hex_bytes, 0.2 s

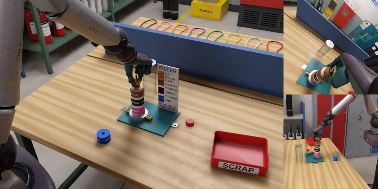R -45 585 895, 0 100 -1, 55 1 83, 12, tips 16 29 124, 15 66 125, 7 45 63, -10 42 57, -22 42 51. Base. Camera 762, -3 59 81, 100 5 0

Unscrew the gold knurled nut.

80A80C80681280549BFFF8008008007FD7F87EE8008008007F580E7F2800800800800800800
